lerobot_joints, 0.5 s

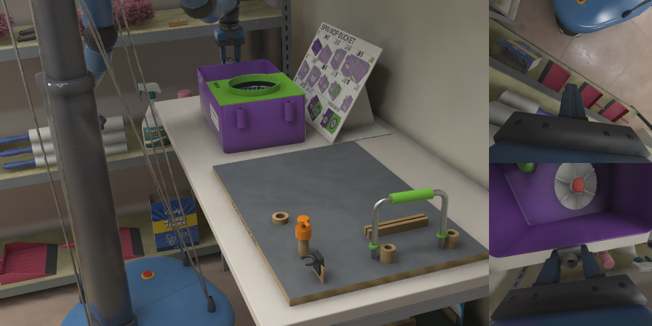R joints -40 37 50 4 -80 -27, 526 176 944, 6 14 -99, -92 40 0, 39. L joints 92 -8 59 0 -52 0, 73 431 671, 0 0 -100, -100 -3 0, 0. Torso joints 820. Base. Camera -602 -1446 1487, 53 74 -43, 80 -60 -6
{"right_j1.pos": -39.8, "right_j2.pos": 37.2, "right_j3.pos": 50.1, "right_j4.pos": 3.9, "right_j5.pos": -79.6, "right_j6.pos": -27.1, "right_grip.pos": 42, "left_j1.pos": 91.8, "left_j2.pos": -7.6, "left_j3.pos": 59.5, "left_j4.pos": -0.1, "left_j5.pos": -51.7, "left_j6.pos": -0.1, "left_grip.pos": 0, "t1.pos": 820.0, "forward.pos": 0.0, "left.pos": 0.0, "turn_left.pos": 0.0}

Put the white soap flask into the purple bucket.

{"right_j1.pos": -39.7, "right_j2.pos": 37.1, "right_j3.pos": 49.9, "right_j4.pos": 4.1, "right_j5.pos": -79.5, "right_j6.pos": -27.2, "right_grip.pos": 56, "left_j1.pos": 91.8, "left_j2.pos": -7.7, "left_j3.pos": 59.5, "left_j4.pos": -0.1, "left_j5.pos": -51.8, "left_j6.pos": -0.1, "left_grip.pos": 0, "t1.pos": 819.9, "forward.pos": -0.1, "left.pos": -0.1, "turn_left.pos": 0.0}
